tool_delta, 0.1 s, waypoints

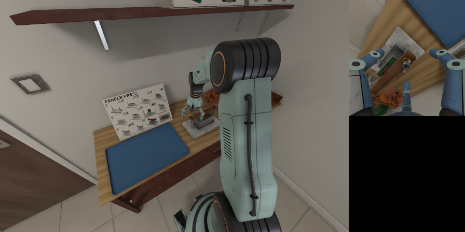R 126 537 545, 5 100 1, -67 3 75, 107, tips 0 -62 147, 53 31 147, -53 31 146. Base. Camera 712, 0 71 70, 100 0 0

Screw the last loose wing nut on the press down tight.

R525505497500500499501t500501500i500500500m499500500 B500500500
